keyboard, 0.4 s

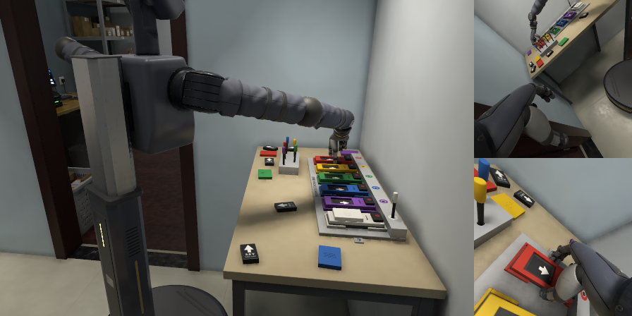R 412 491 1340, 4 100 -1, 14 0 99, 56, tips 15 7 125, 24 78 126, 6 78 126, -10 43 56, -22 42 51. L -367 362 1542, 0 100 1, -97 0 22, 79, tips 15 0 125, 23 -94 126, 6 -94 126, -10 -40 66, -21 -39 60. Base. Camera 1346, 0 34 94, 100 1 0

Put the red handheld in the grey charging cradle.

R> r35 z22 thumb 0 -9 0 index 0 14 0 middle 0 15 0 ring 0 -2 4 little 0 -1 3
